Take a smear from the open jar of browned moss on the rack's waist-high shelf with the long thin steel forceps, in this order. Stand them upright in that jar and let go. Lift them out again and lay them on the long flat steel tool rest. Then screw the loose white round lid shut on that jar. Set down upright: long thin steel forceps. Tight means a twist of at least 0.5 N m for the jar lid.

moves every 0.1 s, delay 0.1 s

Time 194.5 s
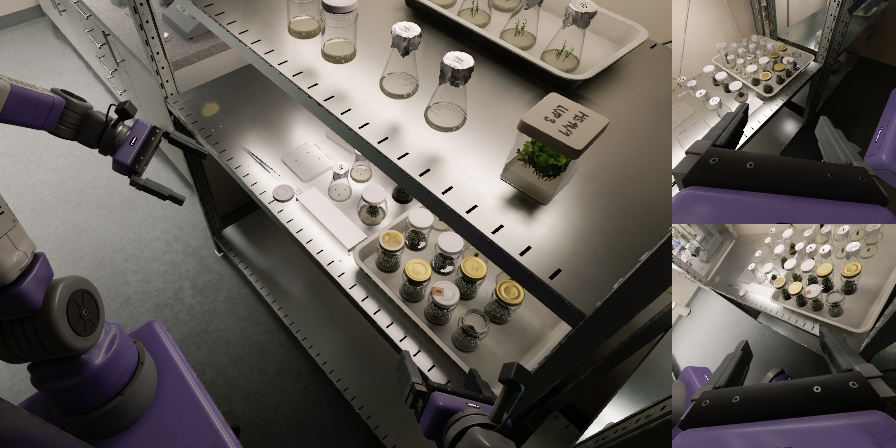C553 R536661308493562578595529486094e486579238 L436656395585549484472519406094e380576348

hold
R500503500 L500503500
R500510500e500509500 L500510500e500509500
R500518500e500518500 L500518500e500518500
R500524500e501523500 L500524500e500523501
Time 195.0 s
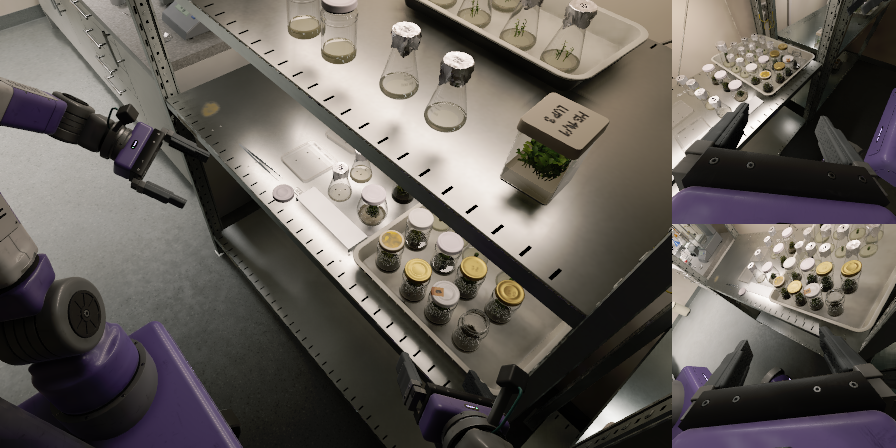C553 R536665308493562578595529486094e487582238 L435660395585550484472519406094e380580349

R500525500e502522501 L500525500e500522502
R500523500e501522501 L500523500e500522501
R500518500e498521499 L500518500e500521498
R500511500e496516498 L500511500e500516495
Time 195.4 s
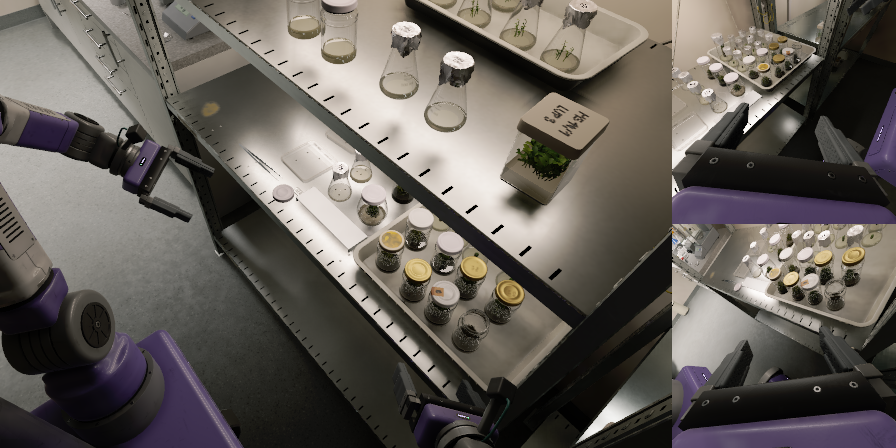C553 R536675308493562578595529486094e487592238 L436670395586549484472519406094e380590349

hold
hold
hold
hold
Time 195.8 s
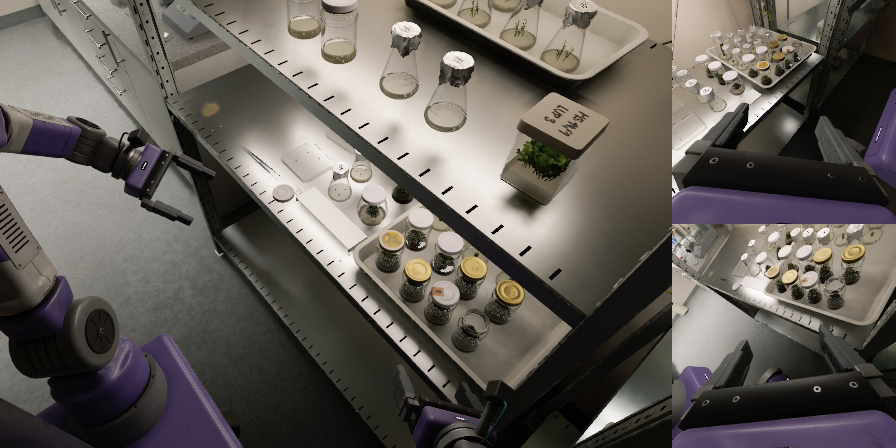C553 R536676308493562578595529486094e486594238 L436670395585549484472519406094e380591348

hold
L500500501
L502501506500499501500
L504504514501496501500
L507506524501493502500
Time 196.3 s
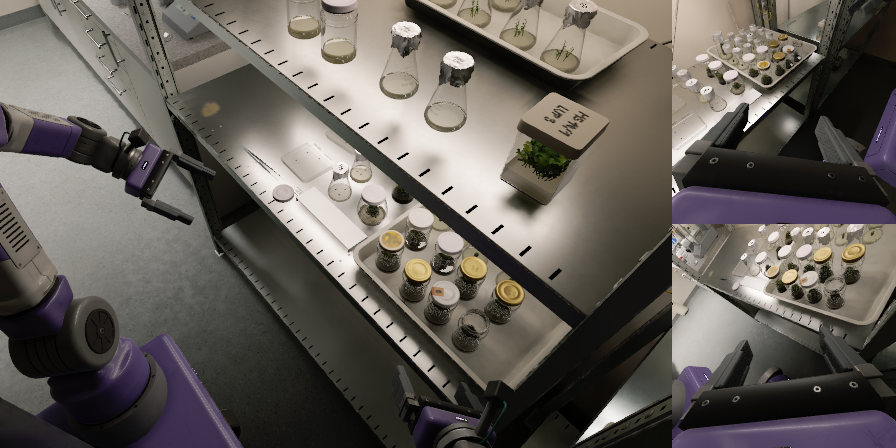C553 R536676308493562578595529486094e486594238 L436671396585550486473519406094e380592350

L510508534501491503500
L513509543502488503500
L515510552502484503500
L517509560501481502500e501512524
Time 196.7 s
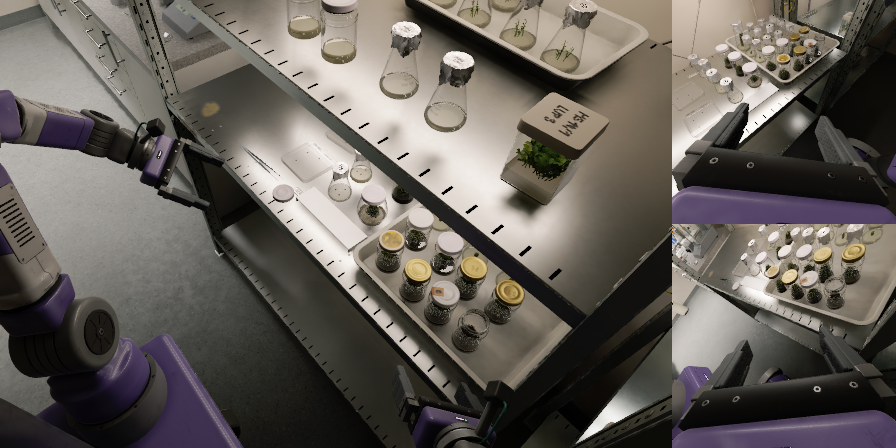C553 R536676308493562578595529486094e486594238 L440674412584554500487520403094e381595357

L519508566501478501500e501515527
L519507572500475499500e502518529
L519506574498472498500e504521530
L517505575496469496500e504523530
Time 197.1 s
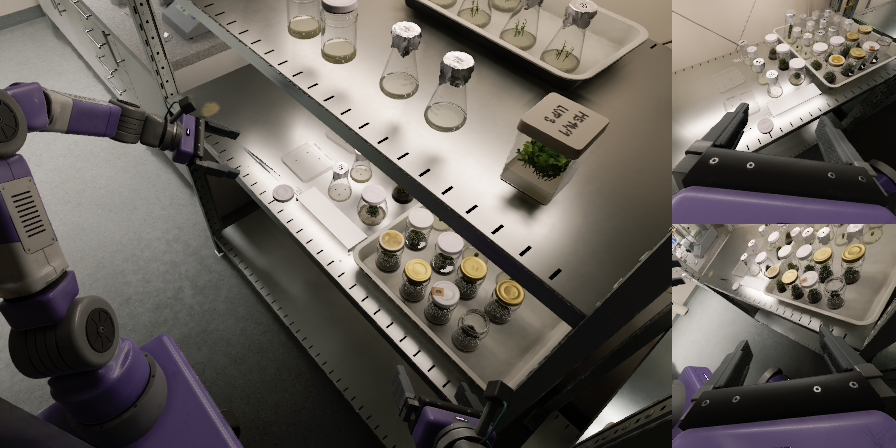C553 R536676308493562578595529486094e486594238 L448678440580554526518520404094e382603370

L513505574494466493500e504526531
L508506571492464491500e504528530
L502509566489463489500e504531529
L496513559486463488500e505533527
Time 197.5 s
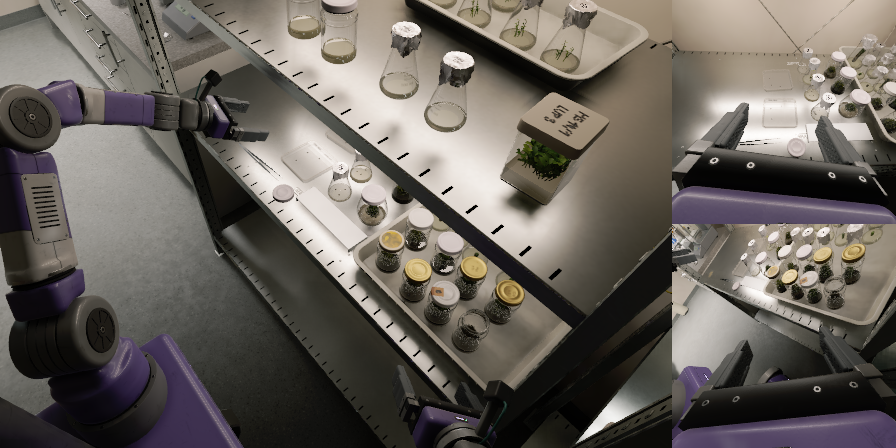C553 R536676308493562578595529486094e486594238 L453681471565551556563506423094e384614383

L490518551484462487500e503535526
L485521542482462486500e502536524
L481531530478463486500e502537521
R500500500 L480534521478465486500e505535518
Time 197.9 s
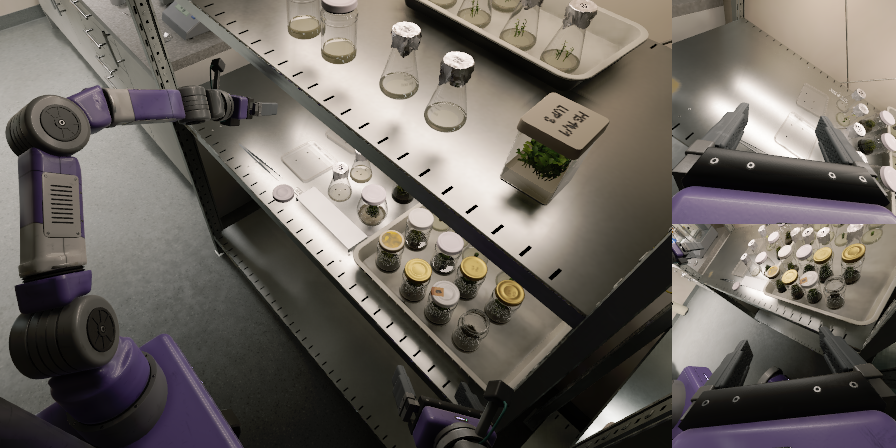C553 R536676308493562578595529486094e486594238 L449689490540558571592476468094e386629393

L481537510478467487500e506532515
L483538500478470489500e505530513
L485537494478473490500e505528511
L487535490479477491500e505524508
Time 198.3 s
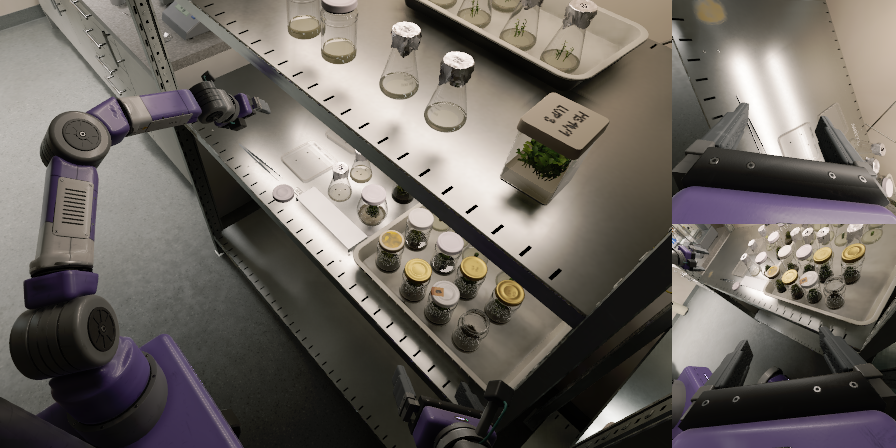C553 R536676308493562578595529486094e486594238 L441705493520575563588458523094e388642398

L491531487481480493500e504522505
L494526486484484495500e504520505
L495520487487488496500
L496514490491492497500
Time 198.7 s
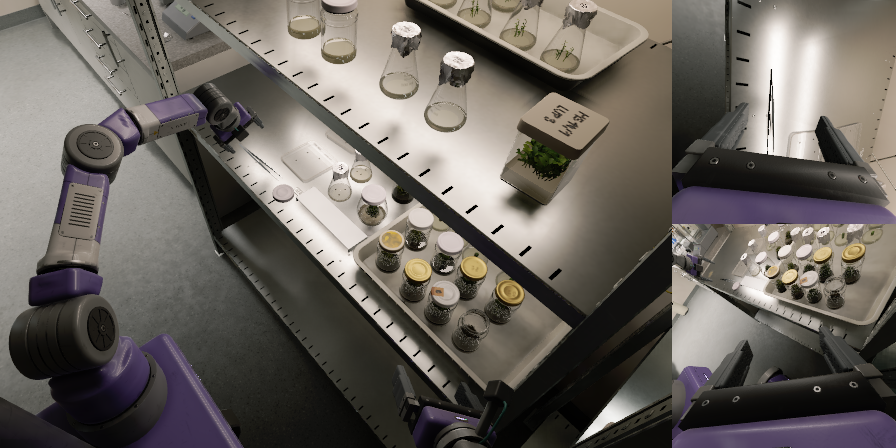C553 R536676308493562578595529486094e486594238 L438718488513588546572460557094e389650400

L498507494495495498500
hold
L500501499499500500500
hold
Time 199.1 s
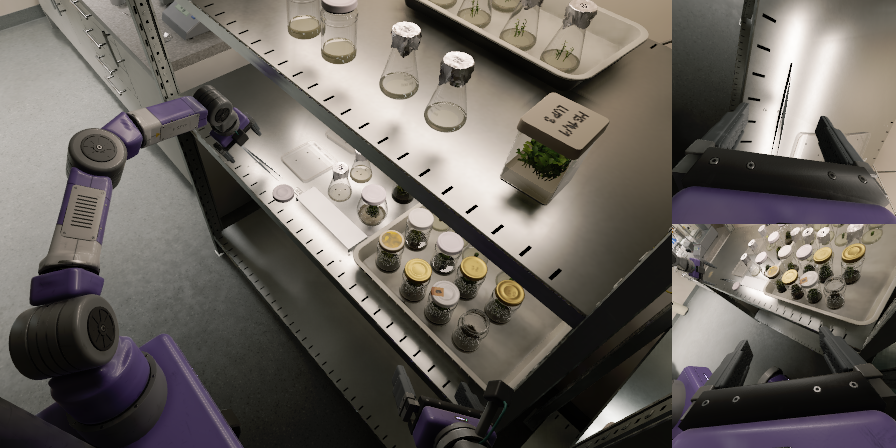C553 R536676308493562578595529486094e486594238 L437720486512591541567462564094e389651401

hold
R501502500 L501501502501500500493
R502505499501500499500 L501503502501500500473
R505511498502500497500 L502507503
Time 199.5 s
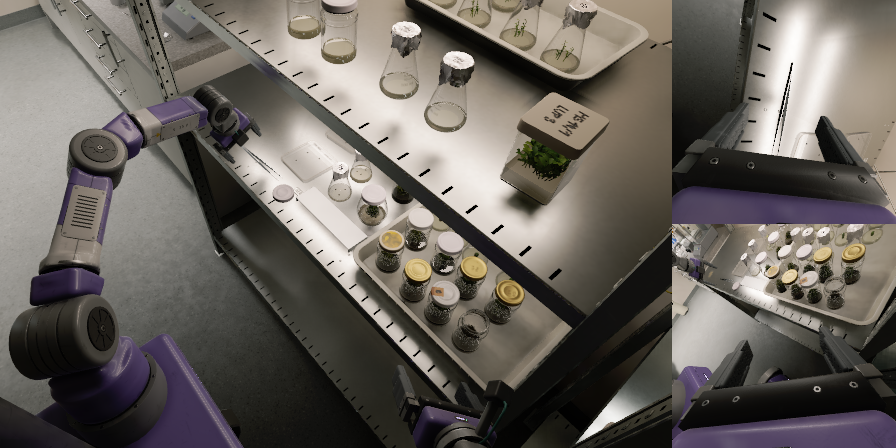C553 R536676308493562579595529486094e487594238 L437721486513591541567462563094e390652401

R507518497504501496496 L502509504500500501460
R510528496506501495500 L503512504501500501461
R513535495507501493493 L503512505501500501460
R516541494508502491500 L503512505501500501472
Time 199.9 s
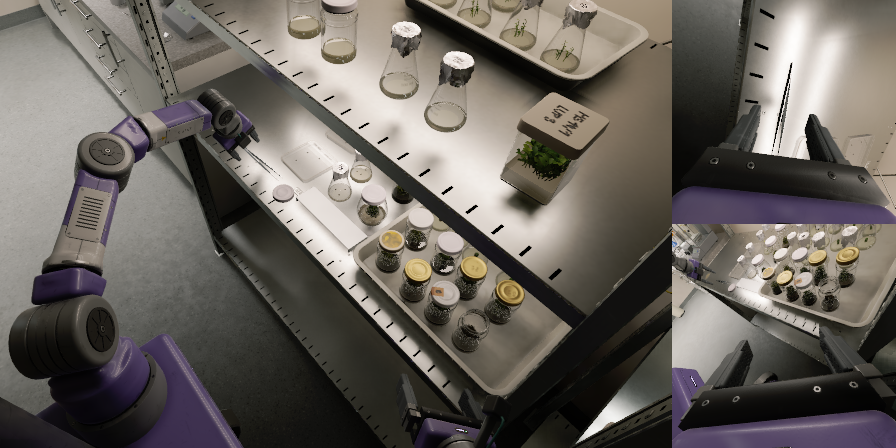C553 R540685307498556583596523487087e496599239 L438725488512590541568462563048e393656402

R517544493509502490497 L503512505501501501480
R518546493510501490500 L502513506
R518546493510501490500 L502513506
R516543493509502490500 L502513506
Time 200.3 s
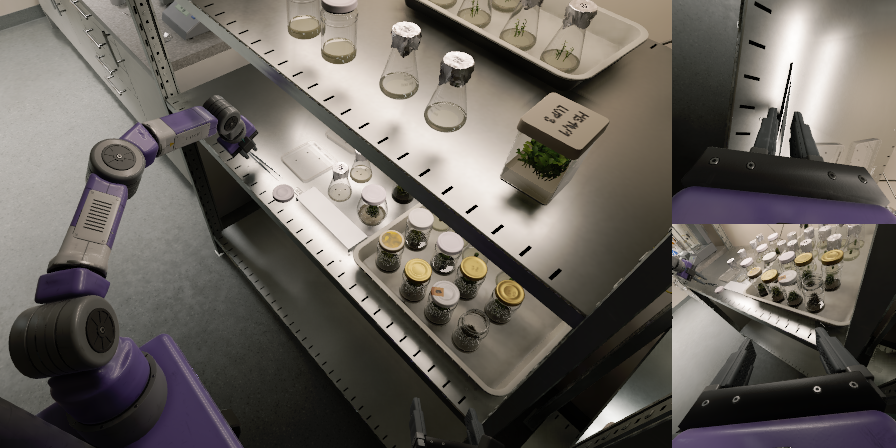C553 R547704304506544590598512487084e514615238 L439730490511590542569463562021e396661402

R514538493507502491496 L501511505
R511530495506501493500 L500509504
R508522497505501495500 L501507504
R505513498503501497500 L501505502
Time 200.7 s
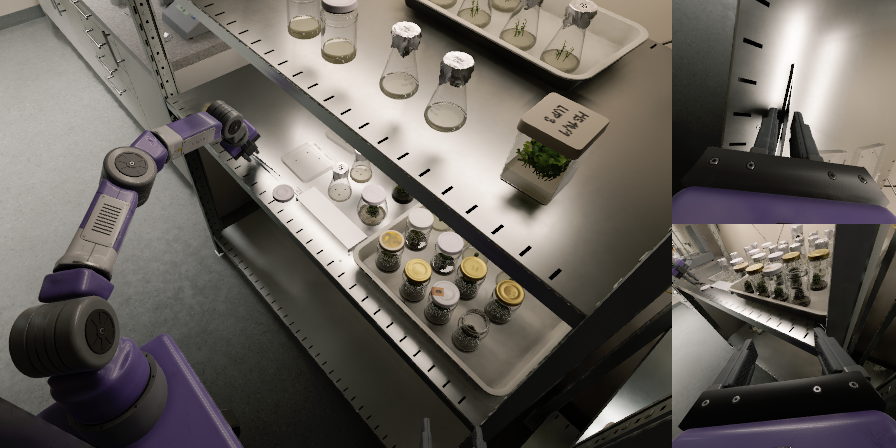C553 R553719301513533594599502486080e523631235 L439735492511590542569463562021e400666402

R503507499 L501504502500500500493
R501502500
L501505502
hold
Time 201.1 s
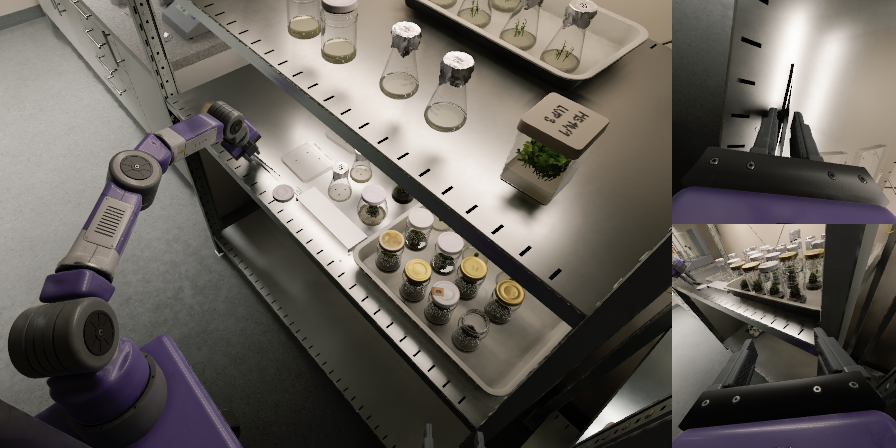C553 R554722301514531594599500485080e524633235 L439735492511590542569463562021e401666402

hold
L500504502501500500485
hold
hold
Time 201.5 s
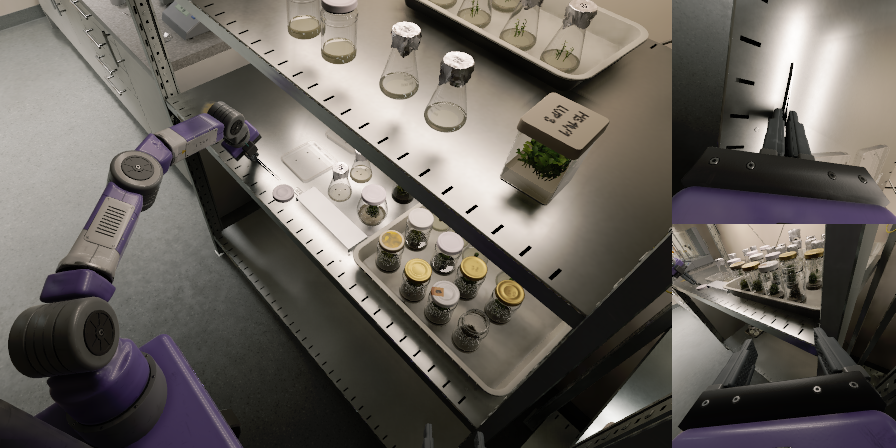C553 R554722301514531594599501485080e524633235 L440736493511590542569462562003e401667402

hold
hold
L499499499
L499495498
L500486494502501500500
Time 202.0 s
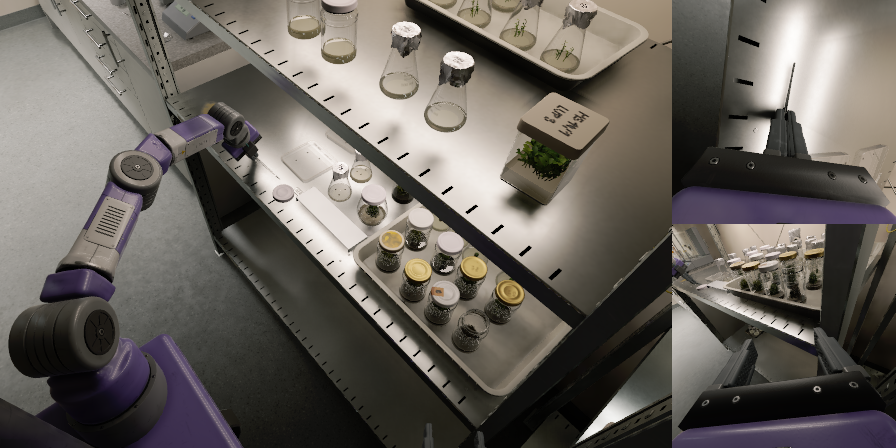C553 R554722301514531594599501485080e524633235 L440736492511590542569462562003e400665402

L502478488503503501500
L508474478505504502500
L514475470506506503500
L521479462507508504500e486460491
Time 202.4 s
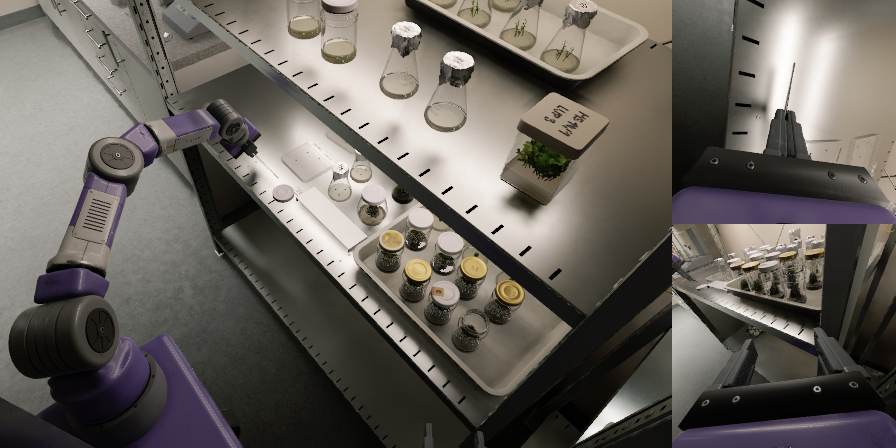C553 R554722301514531594599500485080e524633235 L442727486511587547572460556003e391650401

L525483456508508505500
L529486453508509505500
L530486453508509505500
L529487453509509505500
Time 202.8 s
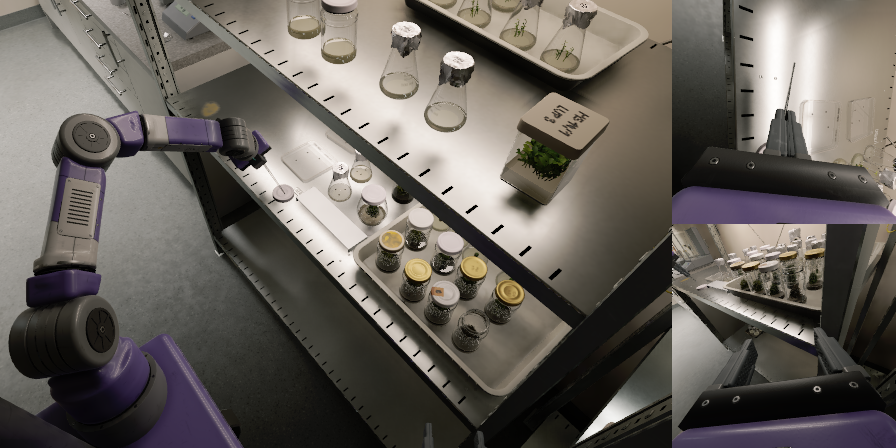C553 R554722301514531594599501485080e524633235 L453719468512582556581460542003e392635396

L529485454509509505500e510482493
L530484455510509504500
L531482456511509504500
L531481457512509504500
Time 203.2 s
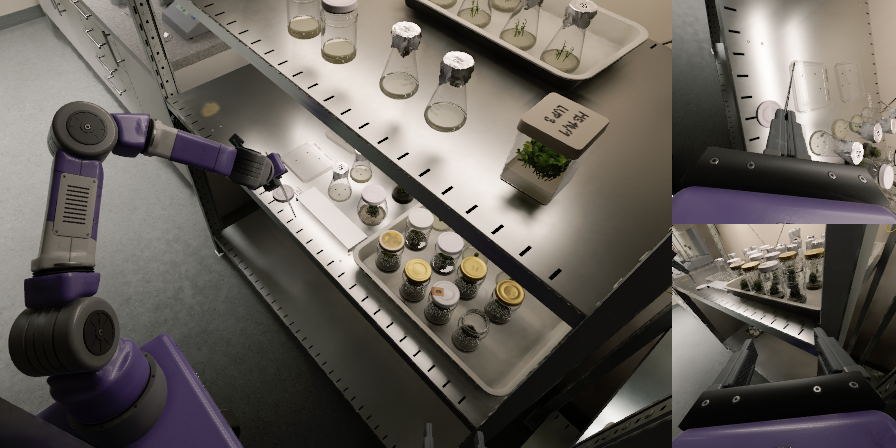C553 R554722301514531594599501485080e524633235 L466713448515574566589460524003e397628393

L532479457513509503500
L532479457513510503500
L533479458513510503500
L534480459513510502500
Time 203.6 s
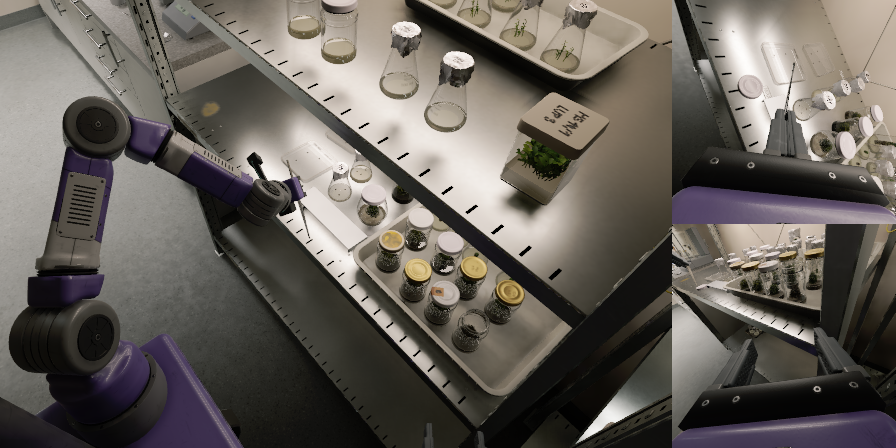C553 R554722301514531594599501485080e524633235 L479704430522561576593462504003e407624390

L536481459514510502500
L538482459515510501500e536507495
L539483459515511500500
L540483460515511500500
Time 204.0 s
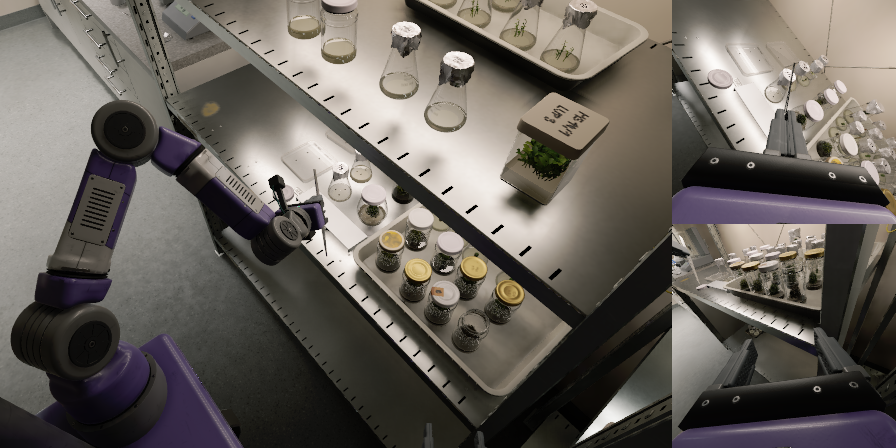C553 R554722301514531594599501485080e524633235 L495696412532545583592466482003e422626388

L540483460515511500500
L541484460515512499500
L543485461515512499500
L544486462515512498500
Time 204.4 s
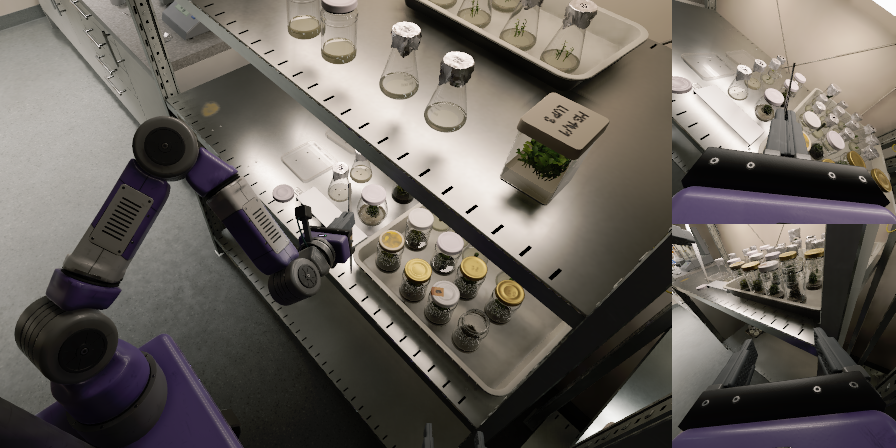C553 R554722301514531594599501485080e524632235 L512688395547526584587472460003e439630381

L545487462515513497500
L545487461515513497500
L545488462514513497500
L545489463514513496500
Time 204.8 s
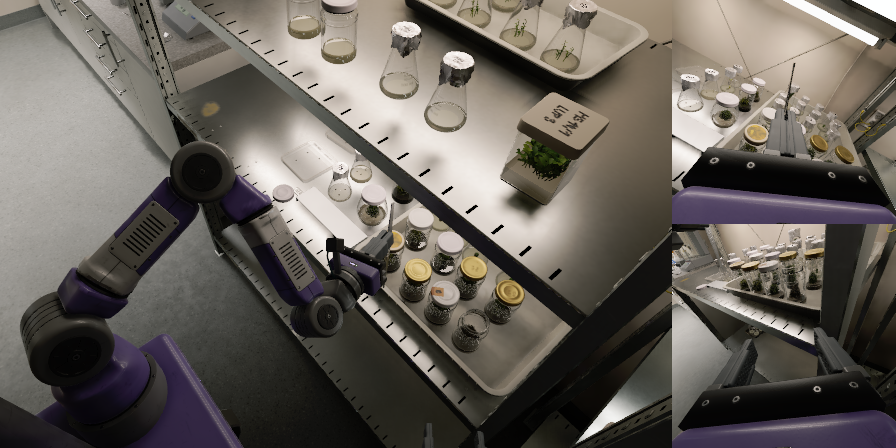C553 R554722301514531594599501485080e524632235 L531683379562505578577480440003e453634372

L544489464513513496500
L543490465512513497500
L541491467512513497500
L540492468511513496500
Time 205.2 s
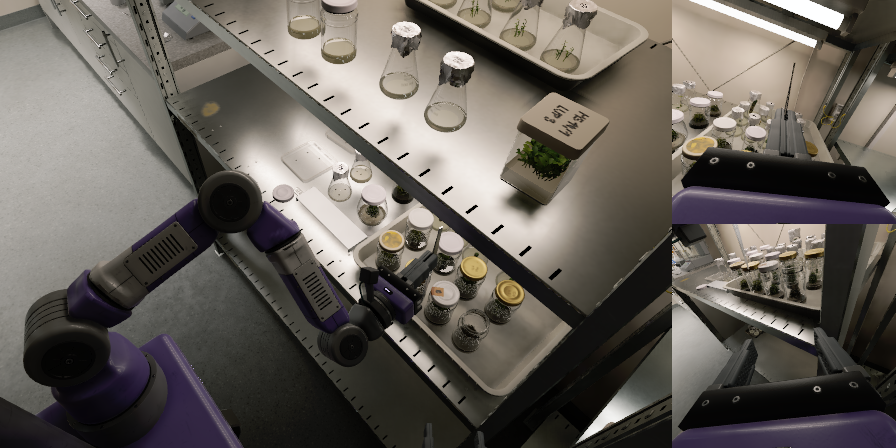C553 R554722301514531594599501485080e524632235 L550678364576488564564489424003e462639362

L538493470510513496500
L532495475508511497500
L525496480506508498500
L516497488504505499500
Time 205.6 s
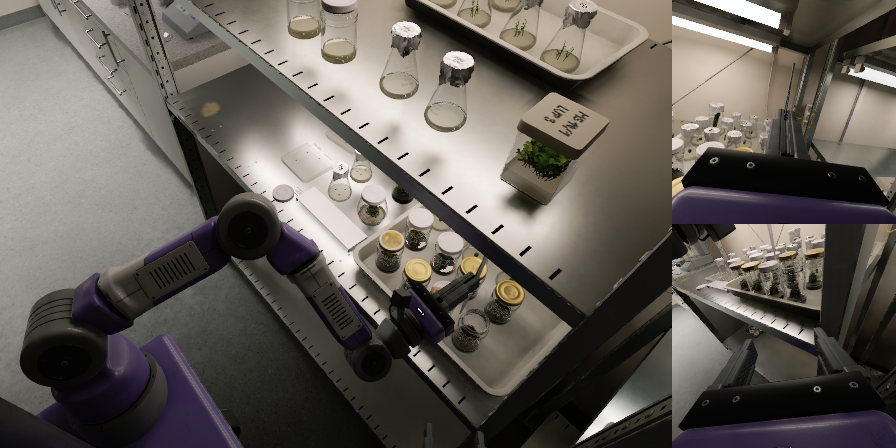C553 R554722301514531594599501485080e524632235 L565676352584476549550498413003e468643355

L508499494502503499500
L503499498
L501500500
hold
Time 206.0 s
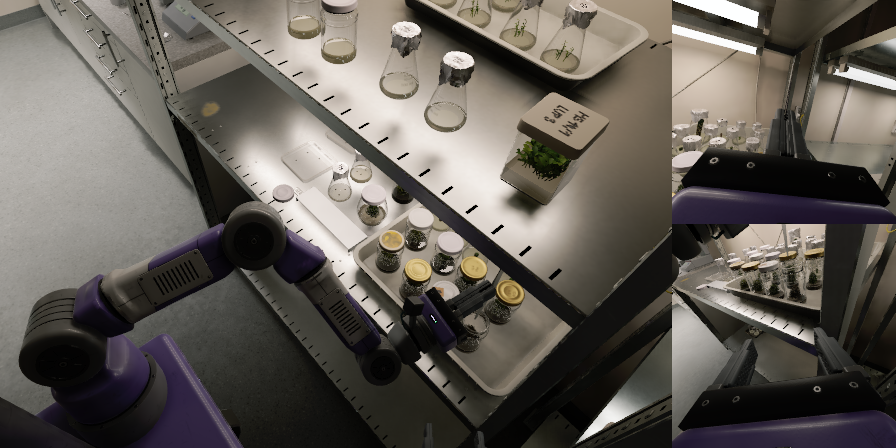C553 R554722301514531594599501485080e524633235 L569675349586474545546500411003e469644354

hold
hold
L500502500500500500509e501499497
L499505500
L499511499
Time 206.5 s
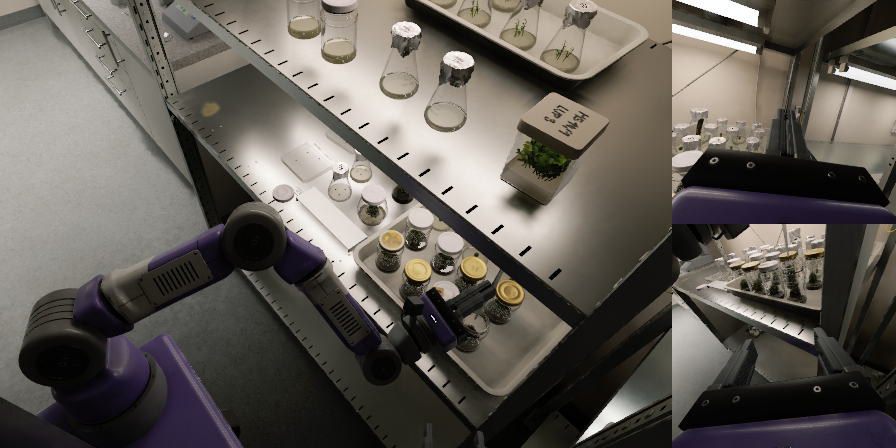C553 R554722301514531594599501485080e524633235 L569676349586474545546500411003e469644354

L498519499
L498526499
L498529500
L499530500501500500509
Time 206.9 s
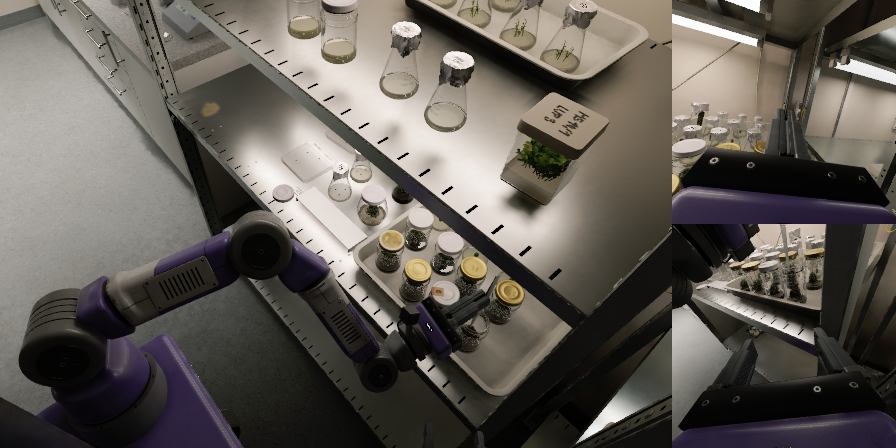C553 R554722301514531594599501485080e524633235 L568686349586474545546500411003e471651353

L499530500
L500527499
L500523499
L500517499500500499500
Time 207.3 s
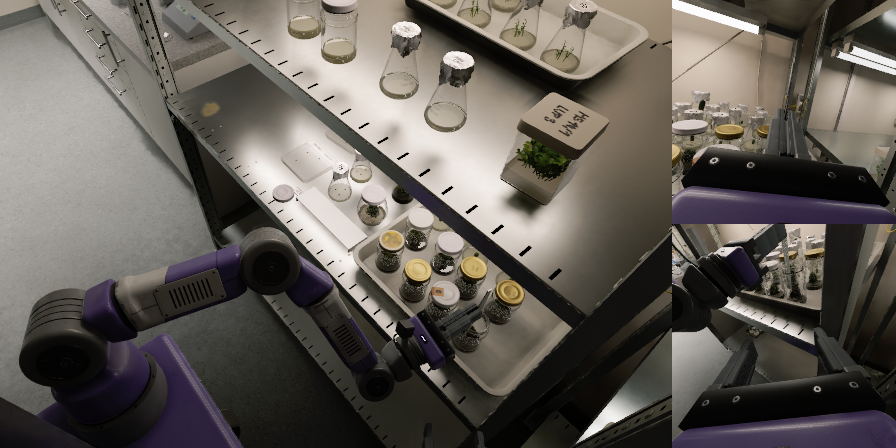C553 R554722301514531594599501485080e524632235 L568698348586473545546500411003e473660351

L499512500
L499509500
L500506500
L500503500501500499500
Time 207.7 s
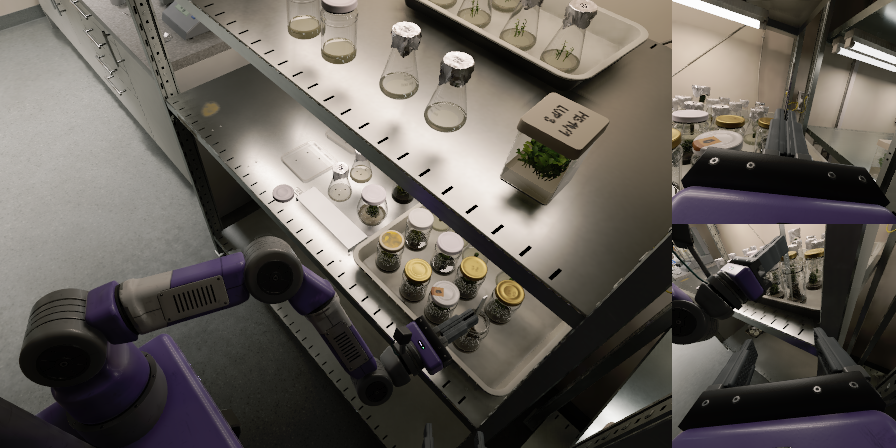C553 R554722301514531594599501485080e524633235 L567702348585473545546500411003e473664351

L500502500
L500501500500500500500
hold
hold
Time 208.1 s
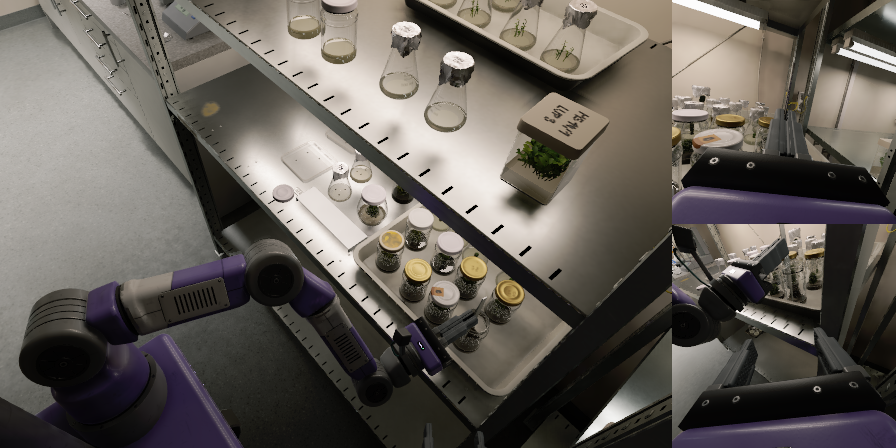C553 R554722301514531594599501485080e524633235 L567702348585472544546500411003e473665350

L499500499500500499500
L498501499500500499536
Le501499497
L500501500500500500500
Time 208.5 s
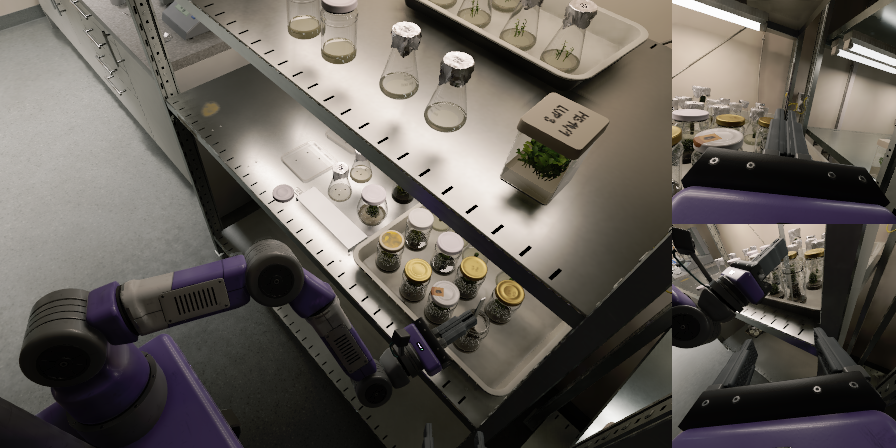C553 R554722301514531594599501485080e524633235 L567702348585471544547500411012e474665350

hold
R500500500
hold
hold
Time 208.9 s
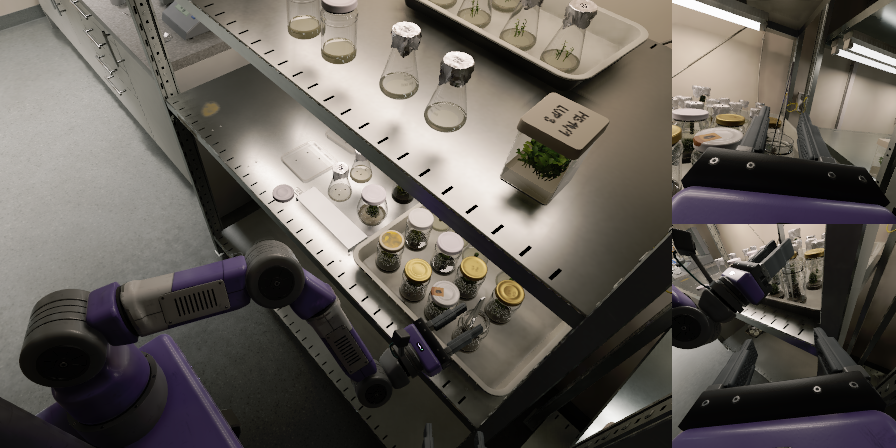C553 R554722301514531594599501485080e524633235 L567702348585471544546500411039e474665349

L499499499
L497499498
L492499496
L488499494
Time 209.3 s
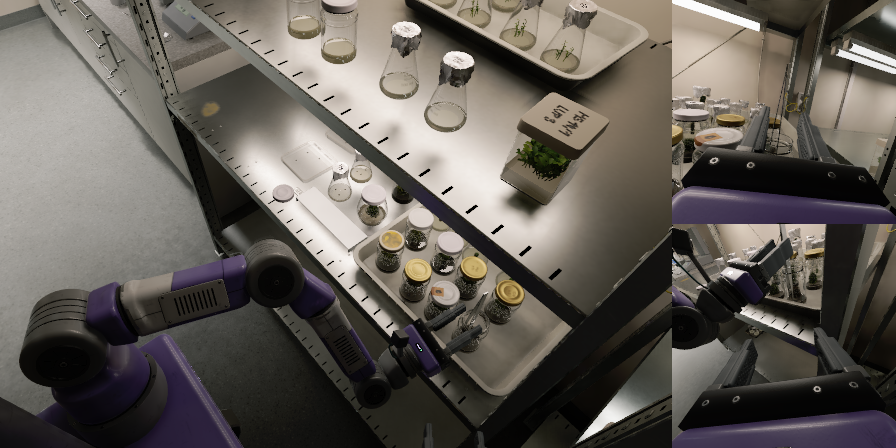C553 R554722301514531594599501485080e524633235 L565702347585471544546500411039e474664350

L487499493
L487499494
L491499496
L495499498
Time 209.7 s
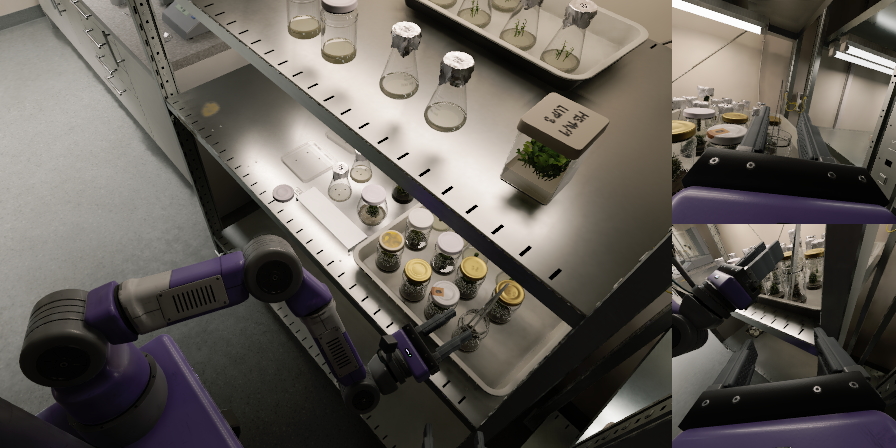C553 R554722301514531594599501485080e524633235 L560702345585471544546500411039e473662351

hold
hold
hold
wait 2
L502499501499500502500
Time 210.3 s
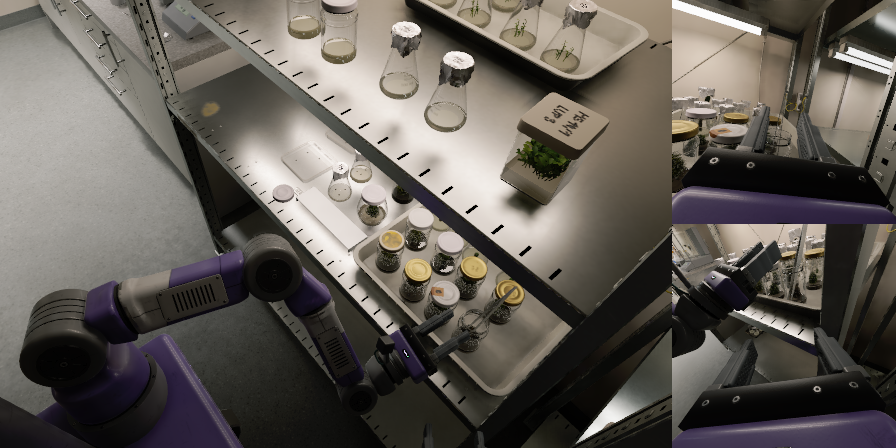C553 R554722301514531594599501485080e524633235 L560702345585471544546500411039e473662351

L505498502498500506500
L510497505495500510500
L513497507493501514500
L515497508492501517500
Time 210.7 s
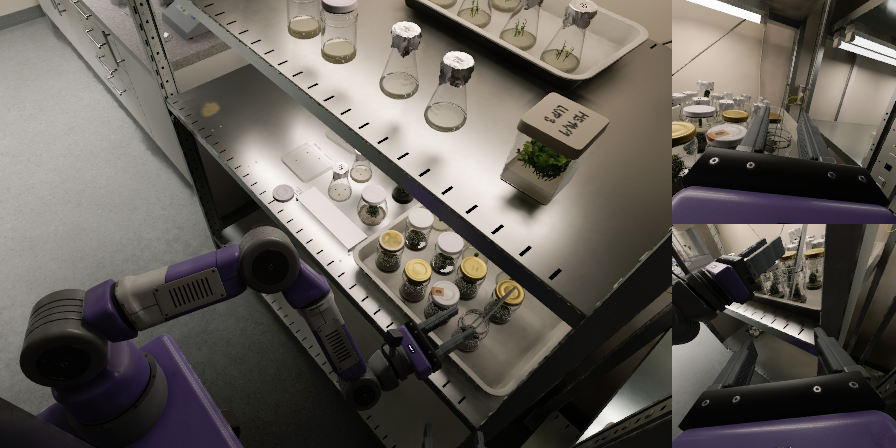C553 R554722301514531594599501485080e524633235 L564701346588485546546501411039e471656354

L515496509492501517497
L515496508492501517500e492475506
L515496508492501518500e492474503
L515496507491502518500
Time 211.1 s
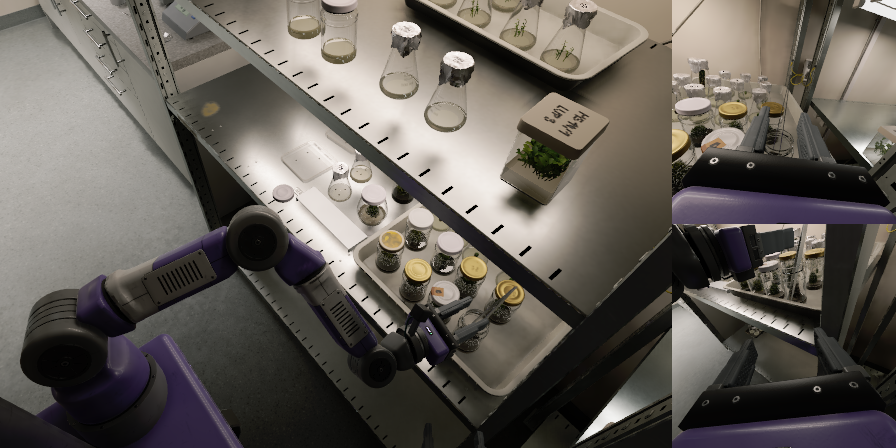C553 R554722301514531594599501485080e524633235 L570699350589513545545502411039e468646356

L514496507491501517494
L514498508492501517500
L515501507493501516495
L515505507493501513500
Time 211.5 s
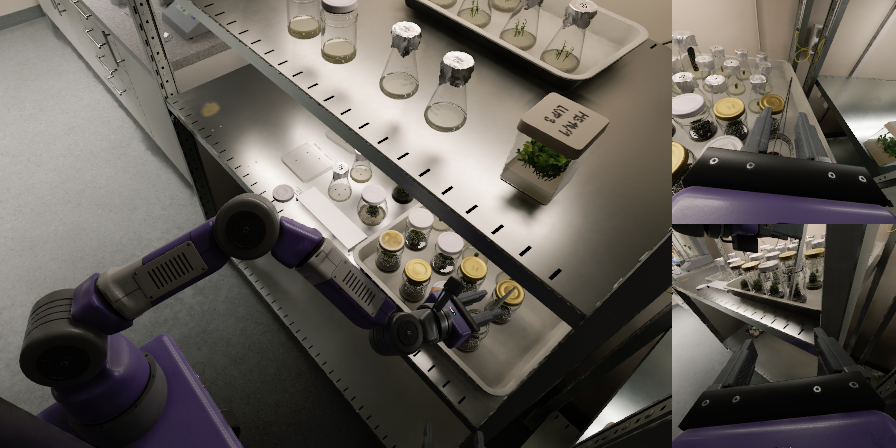C553 R554722301514531594599501485080e524633235 L576698353583539540543502410028e467640356

L515509506494501511497
L512509505496501508500
L508506504498501505500
L503503502
